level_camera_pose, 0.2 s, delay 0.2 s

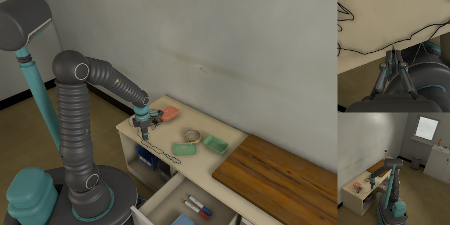R -155 831 886, 0 100 1, 43 0 -90, 5. Camera 1282, -3 61 79, 100 4 0
R461708472500600501543500410005

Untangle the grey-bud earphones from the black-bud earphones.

R461686475500600500506500400000
